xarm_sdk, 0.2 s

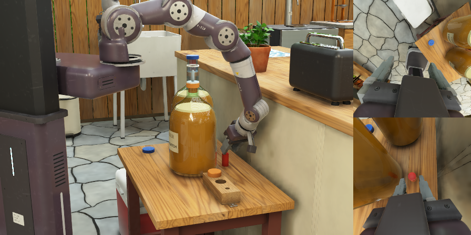R 445 -350 72, 32 56 -77, 86 -50 -1, 36. L 441 163 388, 0 0 -100, 0 -100 0, 94. Base. Camera -983 -1031 615, 82 52 -26, 53 -85 -1
right.set_servo_cartesian([444.5, -349.9, 72.3, -179.2, -40.1, 59.2])
right.set_gripper_position(329)
left.set_servo_cartesian([441.2, 163.1, 388.1, -179.9, 0.1, 0.0])
left.set_gripper_position(850)
base.move(0.0, 0.0, 0.0)

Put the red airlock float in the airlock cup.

right.set_servo_cartesian([447.7, -343.3, 65.1, -179.2, -40.6, 60.4])
left.set_servo_cartesian([441.2, 162.9, 388.1, -180.0, 0.1, 0.0])
base.move(-0.2, 0.0, 0.0)
